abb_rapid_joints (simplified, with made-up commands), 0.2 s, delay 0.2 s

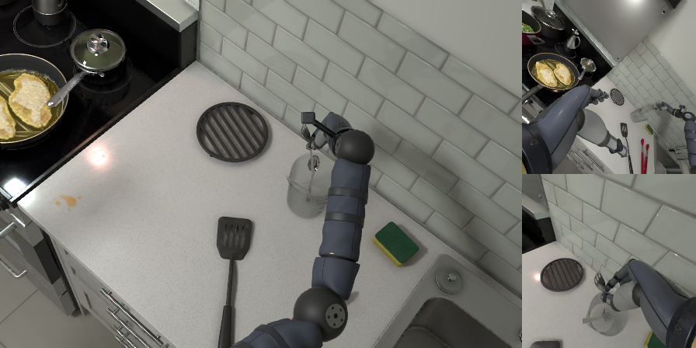R joints 73 58 -45 53 73 -67 20, 670 -549 1185, 16 33 -93, 90 -43 0, 0, tips 16 38 124, 16 55 126, 6 45 63, -10 43 56, -22 42 51. L joints 53 38 -16 109 84 -75 80, 540 113 1337, -11 -95 -29, -97 4 25, 96, tips 15 12 123, 21 -106 124, 4 -106 125, -13 -107 122, -28 -104 102. Torso joints 815. Camera -71 -250 2300, 50 -14 -85, -7 -99 12
T_ROB_R: MoveAbsJ [72.9,58.2,-45.1,53.1,73.4,-66.7,19.6], v10, fine, tool0;
T_ROB_R: g_MoveTo 0.0;
T_ROB_R: Set_thumb [15.8,38.0,124.4];
T_ROB_R: Set_index [16.1,54.9,125.7];
T_ROB_R: Set_middle [6.4,45.1,62.6];
T_ROB_R: Set_ring [-10.1,43.1,55.8];
T_ROB_R: Set_little [-21.9,41.7,51.0];
T_ROB_L: MoveAbsJ [52.6,37.7,-16.3,108.7,83.9,-75.1,80.1], v10, fine, tool0;
T_ROB_L: g_MoveTo 96.0;
T_ROB_L: Set_thumb [15.0,12.0,123.1];
T_ROB_L: Set_index [21.1,-105.6,124.2];
T_ROB_L: Set_middle [4.0,-106.2,125.3];
T_ROB_L: Set_ring [-12.6,-106.9,121.5];
T_ROB_L: Set_little [-28.1,-104.4,102.2];
Set_torso [815.2];

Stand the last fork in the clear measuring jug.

T_ROB_R: MoveAbsJ [60.7,58.6,-43.3,53.2,79.1,-54.9,19.2], v300, fine, tool0;
T_ROB_R: Set_thumb [17.0,46.3,121.9];
T_ROB_R: Set_index [17.1,46.1,122.7];
T_ROB_R: Set_middle [6.3,44.6,62.8];
T_ROB_R: Set_ring [-10.4,42.6,56.0];
T_ROB_R: Set_little [-21.5,41.7,51.2];
T_ROB_L: MoveAbsJ [52.6,37.7,-16.3,108.7,84.0,-75.1,80.0], v10, fine, tool0;
